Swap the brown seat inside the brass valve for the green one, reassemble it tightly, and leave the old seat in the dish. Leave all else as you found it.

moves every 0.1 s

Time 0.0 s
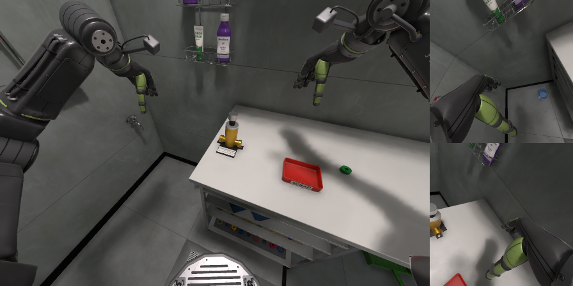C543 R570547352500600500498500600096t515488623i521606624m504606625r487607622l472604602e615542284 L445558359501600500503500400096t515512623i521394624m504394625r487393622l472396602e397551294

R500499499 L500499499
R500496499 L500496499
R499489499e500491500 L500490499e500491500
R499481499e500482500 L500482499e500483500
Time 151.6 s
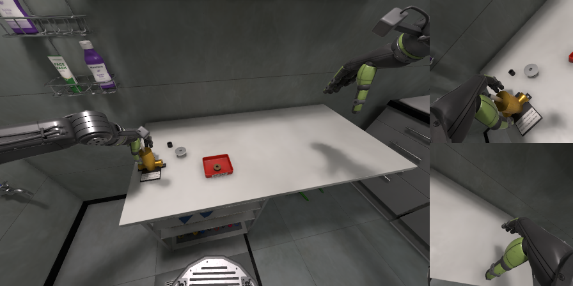C543 R590547342500600500498500600096t515488623i521606624m504606625r487607622l472604602e625546270 L434600340500600500509500400068t515495624i524411625m506411625r490459566l478461560e375541266

L501499499501448500500
L500499500500447500500
L500499500500445500500e537489543
L500499499500445501500
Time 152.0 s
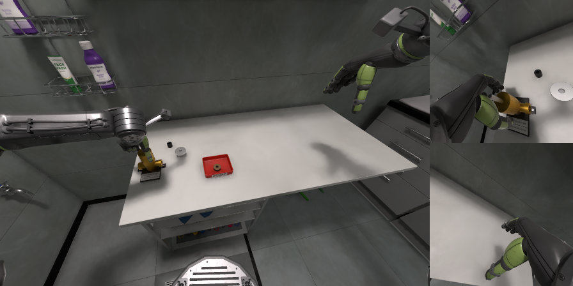C543 R590548342500600500498500600096t515488623i521606624m504606625r487607622l472604602e625546270 L434601340501600501578500437068t515495624i524411625m506411625r490460566l478461560e387537282

L500499498500445501500e538495535
L501500498499446500500e539486528
L500499499499448500500e538482522
L500498499500451500500e532486516
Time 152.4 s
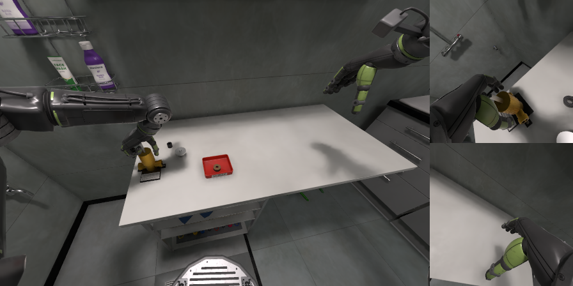C543 R590548342500600500498500600096t515488623i521606624m504606625r487607622l472604602e625546269 L434601339500600500599500512068t515495624i524411625m506411625r490460566l478461560e403532295

L500499499501463500500
L499499499500476500500e513497506
L498499499500488500500
L499499499
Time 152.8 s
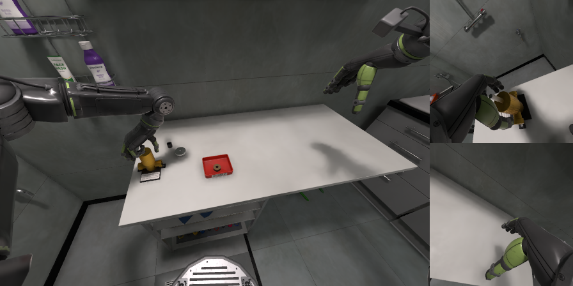C543 R590548342500600500498500600096t515488623i521606624m504606625r487607622l472604602e625546269 L434601339500600500590500543068t515495624i524411625m506411625r490460566l478461560e410530298

L499499499500500500500
hold
Lt500495500i500504500m501505500
L499500499500503500500t500488500i500512500m501512500
L499500499500505500500t499488500m500512500
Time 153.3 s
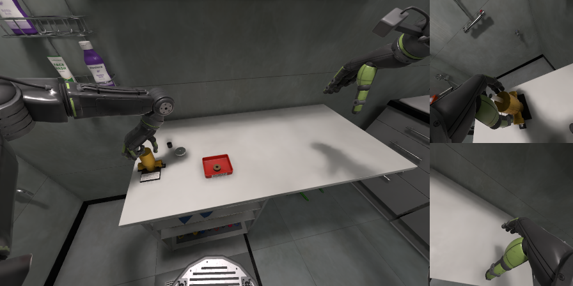C543 R590548342500600500498500600096t515488623i521606624m504606625r487607622l472604602e625546269 L434601339500600500591500541059t516490624i524416626m507416625r490460566l478461560e410530298

L499499499500504500500t499489500i500512500m500512500
Lt500490500i500511500m500511500
Lt500503500i500501500m500505500
L499499499500501500500t500498499i499502499m500500499
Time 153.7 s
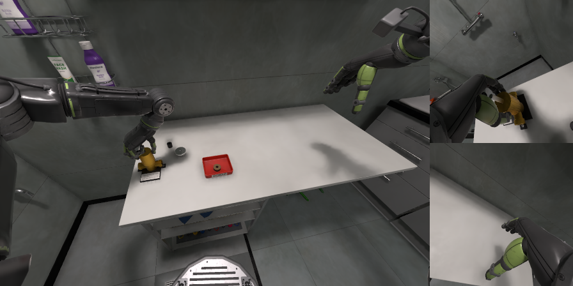C543 R590548342500600500498500600096t515488623i521606624m504606625r487607622l472604602e625546269 L434601339499600500592501538044t515484625i524425626m506427626r490460566l478461560e409530298

L499500500500507499500t501494499i499502499m500501499r500500497l501500497
L499499500500516499500
L499499499500529500500t501493499i500504499m500503499r500500497e491492491
L499499499500541500500r500500497l500500498
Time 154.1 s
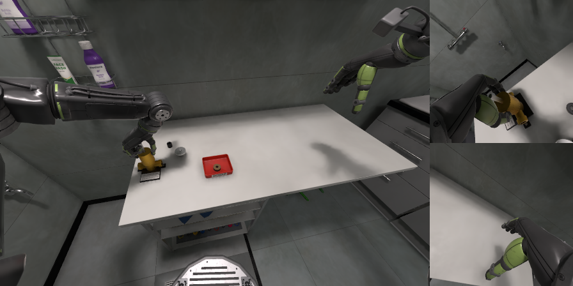C543 R590548342500600500498500600096t515488623i521606624m504606625r487607622l472604602e625546269 L434601339500600500600500506042t515483624i524425625m506426625r490460563l479461557e407528295

L499499499500549500500t500494499l500500498
L498499499500553500500i499505500r500500497l500500498e470495475
L499499499500554500500e462507471
L500499499500554500500r500499498l500499498
